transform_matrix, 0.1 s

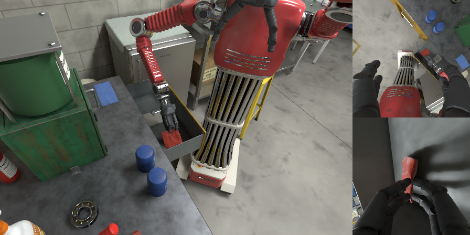R 328 -280 744, 46 45 -77, -54 -54 -64, 0, tips 20 -6 147, 18 10 147, -18 7 147, -18 -9 147. L 465 -77 1390, 0 0 -100, 0 -100 0, 126, tips 18 74 147, 18 -74 147, -18 -74 147, -18 74 147. Camera 1027 -123 1654, -65 -13 -75, -27 96 7
right matrix: 0.706 -0.542 0.457 0.328 -0.709 -0.540 0.454 -0.280 0.001 -0.644 -0.765 0.744; gripper: 0.000; thumb: 0.020 -0.006 0.147; index: 0.018 0.010 0.147; middle: -0.018 0.007 0.147; ring: -0.018 -0.009 0.147
left matrix: 1.000 0.001 -0.004 0.465 0.001 -1.000 0.000 -0.077 -0.004 0.000 -1.000 1.390; gripper: 0.126; thumb: 0.018 0.074 0.147; index: 0.018 -0.074 0.147; middle: -0.018 -0.074 0.147; ring: -0.018 0.074 0.147

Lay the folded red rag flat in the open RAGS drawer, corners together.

right matrix: 0.706 -0.573 0.417 0.311 -0.709 -0.571 0.415 -0.298 0.000 -0.588 -0.809 0.732; thumb: 0.019 0.027 0.124; index: 0.018 -0.036 0.112; middle: -0.018 -0.037 0.111; ring: -0.018 0.036 0.112
left matrix: 1.000 0.001 -0.004 0.465 0.001 -1.000 -0.001 -0.076 -0.004 0.001 -1.000 1.390
